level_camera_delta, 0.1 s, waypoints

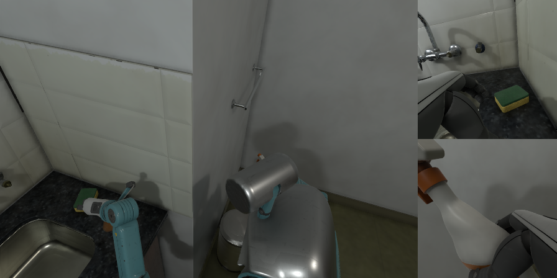R 327 1117 1020, -65 3 76, 76 -5 65, 50, tips 14 14 124, 20 78 125, 3 79 126. L -352 745 520, -15 83 53, 99 16 3, 80, tips 15 1 124, 21 -94 125, 4 -94 125. Camera 1692, 2 63 78, 100 -4 0

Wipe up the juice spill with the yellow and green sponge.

R500500500500500500486t506530493i500480496m501487496 L501501500499500500501t500500501i500501500m500500500
